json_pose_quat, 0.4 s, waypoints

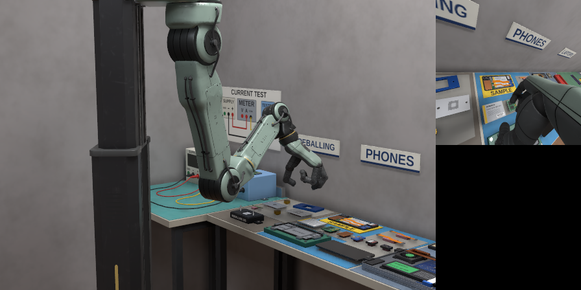R 409 337 129, -14 8 -99, 97 -17 -15, 31, tips 21 21 131, 22 91 133, 8 52 90, -13 48 80. Base. Camera 185 -1596 578, -3 99 -16, 100 3 -1
{"arm": {"position": [0.409, 0.337, 0.129], "rotation": [0.073, -0.766, -0.638, 0.028], "gripper": 0.031, "thumb": [0.021, 0.021, 0.131], "index": [0.022, 0.091, 0.133], "middle": [0.008, 0.052, 0.090], "ring": [-0.013, 0.048, 0.080]}, "base": [0.000, 0.000, 0.000]}

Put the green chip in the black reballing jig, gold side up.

{"arm": {"position": [0.277, 0.418, 0.114], "rotation": [0.034, -0.756, -0.652, -0.049], "index": [0.021, 0.091, 0.133], "middle": [0.008, 0.053, 0.090]}}
